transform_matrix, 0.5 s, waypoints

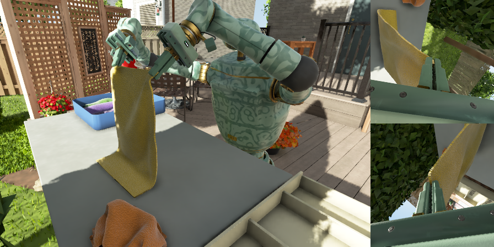R 693 -100 1132, 57 62 -54, -69 -1 -73, 3. L 685 133 1135, 73 -8 -68, 68 1 73, 3. Base. Camera 975 620 1232, -58 -72 -39, -78 62 1
right matrix: 0.454 -0.685 0.569 0.693 -0.785 -0.006 0.620 -0.100 -0.421 -0.728 -0.540 1.132; gripper: 0.003
left matrix: 0.048 0.679 0.733 0.685 0.997 0.014 -0.079 0.133 -0.063 0.734 -0.676 1.135; gripper: 0.003
base: 0.000 0.000 0.000

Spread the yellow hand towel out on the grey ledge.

right matrix: 0.371 -0.806 0.461 0.639 -0.786 -0.009 0.618 -0.098 -0.494 -0.592 -0.637 1.079; gripper: 0.000
left matrix: 0.041 0.803 0.595 0.631 0.997 0.011 -0.083 0.133 -0.073 0.596 -0.800 1.081; gripper: 0.000
